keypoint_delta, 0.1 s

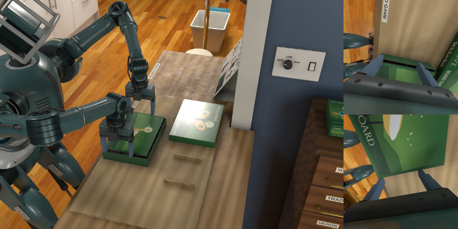R -183 926 1060, -2 100 -2, 97 2 -25, 90. L -115 924 1319, 1 100 3, 97 0 -25, 90. Base. Camera 992, 1 58 81, 100 -1 0

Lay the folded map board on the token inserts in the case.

R499502505510501507502499510 L498502495495499492504501491
